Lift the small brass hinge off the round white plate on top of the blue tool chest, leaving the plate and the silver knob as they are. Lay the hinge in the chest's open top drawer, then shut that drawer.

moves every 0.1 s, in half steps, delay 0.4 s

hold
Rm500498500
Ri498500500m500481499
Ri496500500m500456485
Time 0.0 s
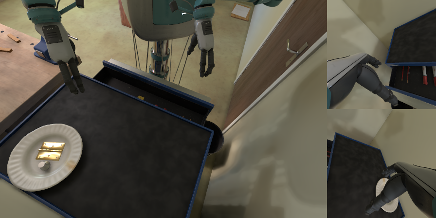C558 R440587329500600500536500407096t515488623i521606624m504606625e383552404 L535592357500600500464500593096t515512623i521394624m504394625e596545402

Ri495500500m501444462
Rm502458456
Ri498500500m502481468
hold
Rm501499493
Ri499499500m500500495
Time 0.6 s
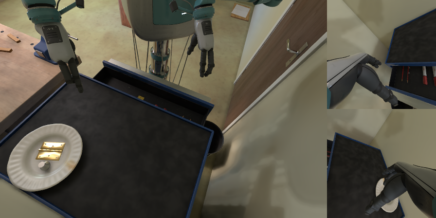C558 R440587329500600500536500407076t515488623i517605624m505553600e383552404 L535592357500600500464500593096t515512623i521394624m504394625e596545402

R494508492500504497500t500506501i499494501
R484522478500510494500t500511501i500489501
R473538461501516490500t500512501i500486498
R464552447503522487500t500511499i500487493
R456560438502528486500t500511493i500487485
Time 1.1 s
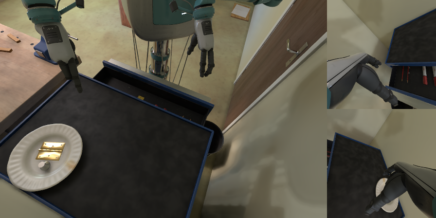C558 R440587329500600500535500406071t515488623i515604624m506543575e383552404 L535592357500600500464500593096t515512623i521394624m504394625e596545402

R455564434500530484500t500513486i501488485
R453566432499530483500t500511484i501490490
R451568431499530483500t501509488i502490496
R451568431499530483500t501511494i501490499
R453566429496530483500t501510498i501488500
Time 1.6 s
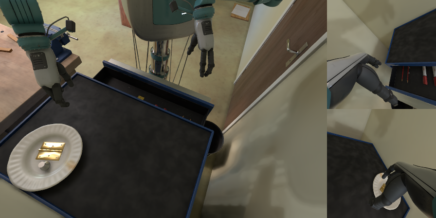C558 R432600316511599501517499401040t516507621i515581614m506543574e384553403 L535592357500600500464500593096t515512623i521394624m504394625e596545402

R455564434495530485500t501511499i500495500
R455562436493528486500i501495500
R461552444495524488500t501505500
R472542457497520492500t500501500i500499499
R483526471497514495500t500501498i501493497m500500499
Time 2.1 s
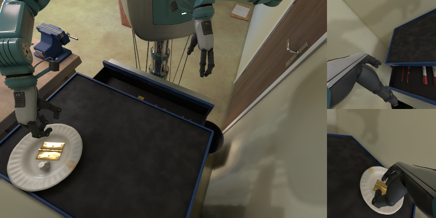C558 R420617298526596495489498401016t517524607i517565608m506543574e392564396 L535592357500600500464500593096t515512623i521394624m504394625e596545402

Rt500499500i500499500m500500501
Rt500501500i500499500m500500501
Rt501509497i501494497m500500498
Rt500502501i500501501m500501500
R500510500500496500500t500503499i500498500m500500499
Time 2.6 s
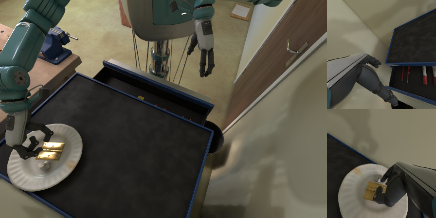C558 R412628286534593487472497404007t517530605i518560606m506543574e403572387 L535592357500600500464500593096t515512623i521394624m504394625e596545402

R500524497499492502500t500497502i499505502m500500501
R500534497499492502500m500500501
R501536498
R500534500
R502534501
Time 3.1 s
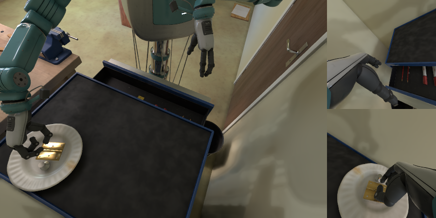C558 R412629286534593488474497404002t518534605i518559607m506544573e404572387 L535592357500600500464500593096t515512623i521394624m504394625e596545402

R500524500
hold
hold
R499504502
R500506500t499500500
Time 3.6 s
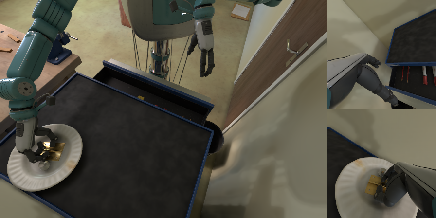C558 R412638286534593488476496403006t518532606i518562607m506544574e409575384 L535592357500600500464500593096t515512623i521394624m504394625e596545402

R500508500
hold
hold
R500506500t499502501i500498500
R500504500t499504501i500496500
Ri500496501
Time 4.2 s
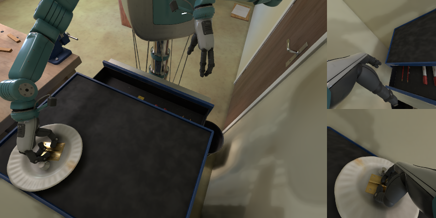C558 R412639286534593488476496403006t518532605i518562607m506544574e410576384 L535592357500600500464500593096t515512623i521394624m504394625e596545402

Ri500495501
Rt500502501i500501500
Ri500501499
hold
Rt499502501
Rt499502500
hold
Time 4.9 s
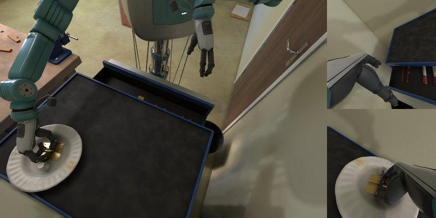C558 R412639286533593488476496403000t518537606i518559608m506544574e410575384 L535592357500600500464500593096t515512623i521394624m504394625e596545402

Rt500502500
Rt500502501
hold
Rt499502501
Rt499499500i500498500
Rt500503498i501494498m500500498
Rt501506495i502491495m500500497
Rt501508494i502490494m500500497
Rt501509494m500500497
Rt501509495m500500497
Rm500500497
Rm500500497
hold
Rm500500497
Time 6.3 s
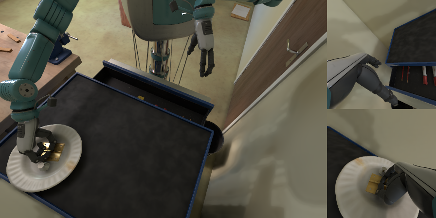C558 R412639286533593488476496403000t518541605i518559608m506544571e410576384 L535592357500600500464500593096t515512623i521394624m504394625e596545402

R499502502
R499496502m500500497
R499486502
R500474500t500506497i501493496m500501498
R500468500t500503498i501496498m500501498
R501464498
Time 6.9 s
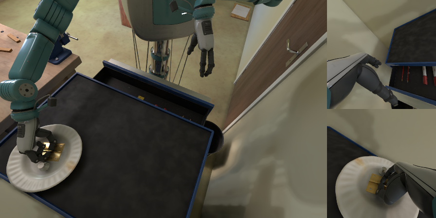C558 R412639286533593488476496403000t518541605i518559608m506544565e410576384 L535592357500600500464500593096t515512623i521394624m504394625e596545402

R500466500t500505497i501495497
R500472500t500506497i501494497
R500478500t500507496i501493496
Rt501508496i502492496
R500496500t501509495i502491495
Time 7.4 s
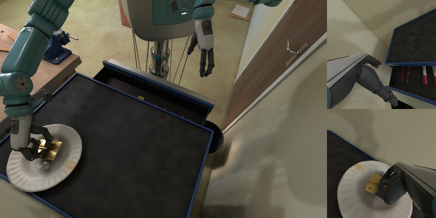C558 R412632286533594488476496403000t519541606i518559608m506545562e406574386 L535592357500600500464500593096t515512623i521394624m504394625e596545402

Ri502490495
Rt500510494i501490494
R503500503500498500500t501510494
R515500516502494501500
R533498532500488503500
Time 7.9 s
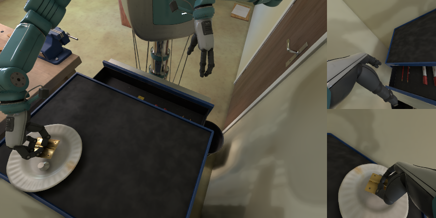C558 R412628286533593488476496403000t519541606i519559608m506545562e404572386 L535592357500600500464500593096t515512623i521394624m504394625e596545402

R552496550500482503500
R567496564499478504500
R576496572500476506500
R579496574500474506500
R579496574502474504500
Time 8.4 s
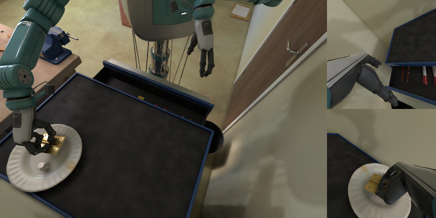C558 R417628290533594490482496402000t519541606i518559608m506545562e402573389 L535592357500600500464500593096t515512623i521394624m504394625e596545402

R577496576502474504500
R579496577500472506500
R580496575500472506500
R580496573500474506500
R580496573500474506500
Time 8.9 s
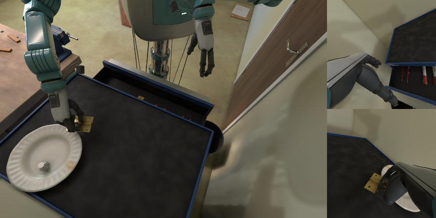C558 R437627310529596497505495400000t519541606i518559608m506545562e394572401 L535592357500600500464500593096t515512623i521394624m504394625e596545402

R581496574499474504500
R581496574499474504500
R581498574500474506500
R580498573499474504500
R581498574499474504500
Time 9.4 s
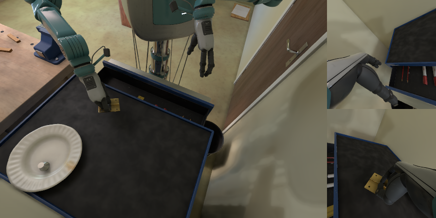C558 R458626330523597503529496404000t519541606i518559608m506545562e393573407 L535592357500600500464500593096t515512623i521394624m504394625e596545402

R581500574498474506500
R578516569499470507500
R572538563499468507500
R554566547499474504500
R533588532499480504500
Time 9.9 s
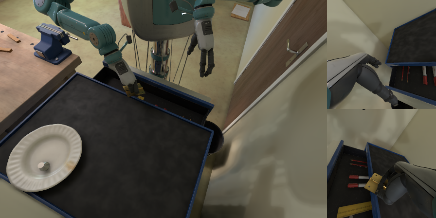C558 R480626350517598506551496414000t519541606i518559608m506545562e397579409 L535592357500600500464500593096t515512623i521394624m504394625e596545402

R517602517500482503500
R506604505500484503500
R500594500500486503500
R500580500499490502500
R500564500499494502500
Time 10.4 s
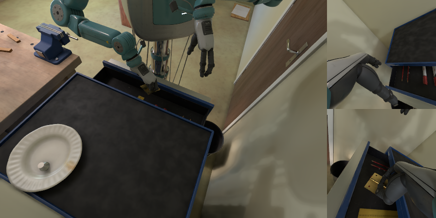C558 R494642363510599508570499428000t519541606i518559608m506545562e407589410 L535592357500600500464500593096t515512623i521394624m504394625e596545402

R500552500
R500544500
R499540502
R500522500
R500506500
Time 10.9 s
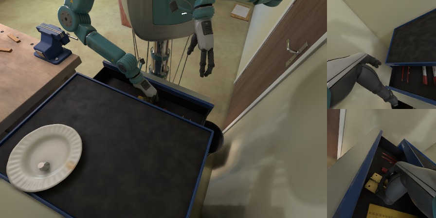C558 R494664363507599508577500436000t519541606i518559608m506545562e413592410 L535592357500600500464500593096t515512623i521394624m504394625e596545402

hold
hold
R500500500t500505497i501495497
Rt500499500i500499500
Ri500501500
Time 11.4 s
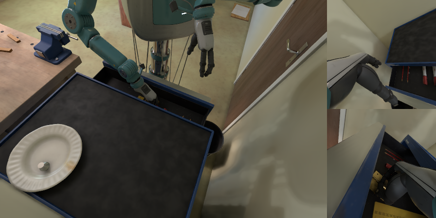C558 R494670363507599508577500436000t519541606i518559608m506545562e416594410 L535592357500600500464500593096t515512623i521394624m504394625e596545402

Rt500498500i500502500
Rt500497500i500503500
Rt499493500m500499505
Ri500501500m500499506
Rm500501507
Rm500500506
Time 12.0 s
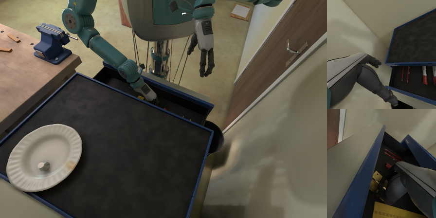C558 R494670363507599508577500436000t519540606i518559608m506545562e416594410 L535592357500600500464500593096t515512623i521394624m504394625e596545402

Rm500500505
Rm500499504
hold
Ri500499500
R500488500
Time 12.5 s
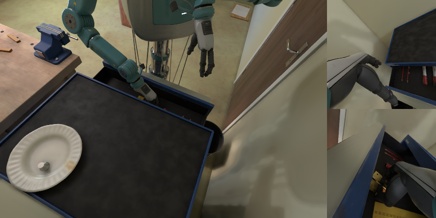C558 R494670363507599508577500436004t518534606i518561608m506545570e416594410 L535592357500600500464500593096t515512623i521394624m504394625e596545402

R500466500
R500440497500494500500
R501416498500482503500
R501398498500472506500
R502392501502468507500
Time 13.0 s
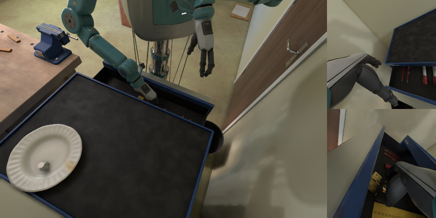C558 R494668363507599508576500436004t518533606i518561608m506543574e415594410 L535592357500600500464500593096t515512623i521394624m504394625e596545402

R514400512502466507500
R535418530501464508500
R557446550501464508500
R572476566502468507500
R581494574502470507500
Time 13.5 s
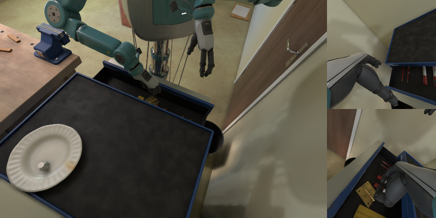C558 R494644363501600509588503452004t518533606i518561608m506544574e408585401 L535592357500600500464500593096t515512623i521394624m504394625e596545402

R584498577500470506500
R581506571500470506500
R575520566500468506500
R557544553502466507500
R532574528502466507500
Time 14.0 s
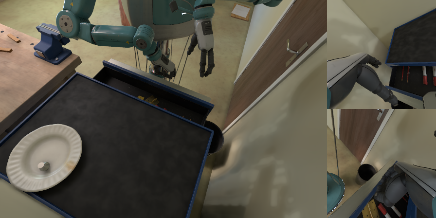C558 R511635379491599508598510481004t518533606i518561608m506544574e419589393 L535592357500600500464500593096t515512623i521394624m504394625e596545402

R510584506500470506500
R500572500500478503500
R498546499500486500500
R498520499500494500500
hold
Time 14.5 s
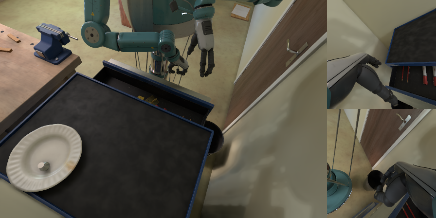C558 R526646392483598505598517511004t518533606i518561608m506544574e439595391 L535592357500600500464500593096t515512623i521394624m504394625e596545402

hold
R496500486
R493500475
R488500465
R485502460500502500500
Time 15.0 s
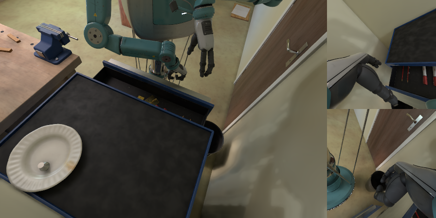C558 R525655391481598503596518520004t518533606i518561608m506544574e441596391 L535592357500600500464500593096t515512623i521394624m504394625e596545402

R480502450t499499501
R473502437t497498501
R468502424t496497501
R465502419t495497501
R462502416t494497501
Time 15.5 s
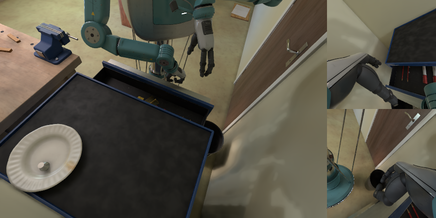C558 R523654385482598503597518519002t521535605i518561608m506544574e440594389 L535592357500600500464500593096t515512623i521394624m504394625e596545402

R462502419500498500500t494497501
R467502426
R473500437
R478500452
R482500460
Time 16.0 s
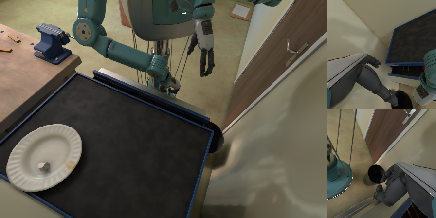C558 R515655366481598503597518518004t519533606i518561608m506544574e436589383 L535592357500600500464500593096t515512623i521394624m504394625e596545402

R485500466
R488500471t499500500
R493500486t502501500
R495500490
Rt499499500
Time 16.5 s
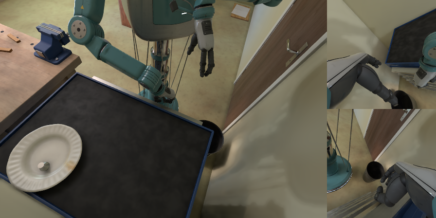C558 R508655353481598503597518519005t515532607i518561608m506544574e435586378 L535592357500600500464500593096t515512623i521394624m504394625e596545402

hold
R498500499t497495501i499503500
R505490512t497487501i499509500
R514478533t495480500i498514499
R523464555t497480501i498516502
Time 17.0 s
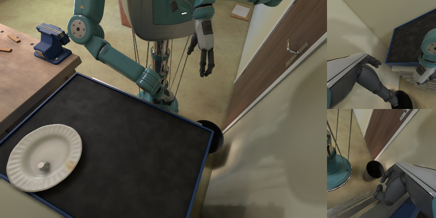C558 R508654350481598503597518519002t519535606i518561608m506544574e435585377 L535592357500600500464500593096t515512623i521394624m504394625e596545402

R530456566t498484510i498517511
R528460562t501487515i499516517
R522472548t500485515i500517514
R512484526t499483508i500513506
Rt501485502i500510501
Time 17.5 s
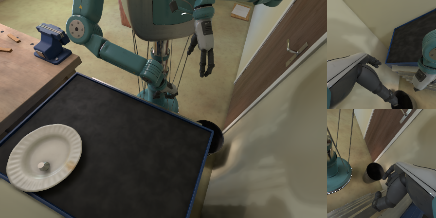C558 R511649358481598503597518519030t515515607i516577609m506544574e434585378 L535592357500600500464500593096t515512623i521394624m504394625e596545402

Rt501492499i500509498
Rt501495499
hold
R500500500
hold
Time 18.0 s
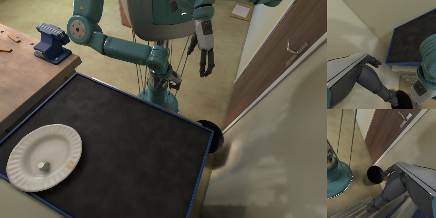C558 R515643367481598503597518519066t515491624i515601625m506544574e434586380 L535592357500600500464500593096t515512623i521394624m504394625e596545402

hold
hold
hold
hold
hold
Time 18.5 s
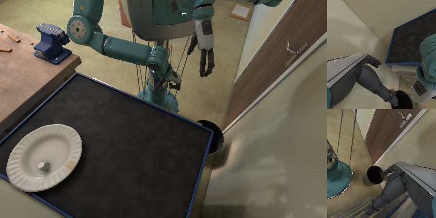C558 R515643367481598503597518519072t515488623i515606624m506544574e434586380 L535592357500600500464500593096t515512623i521394624m504394625e596545402

hold
hold
hold
hold
hold
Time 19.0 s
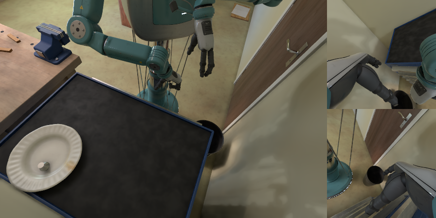C558 R515643367481598503597518519072t515488623i515606624m506544574e434586380 L535592357500600500464500593096t515512623i521394624m504394625e596545402

done
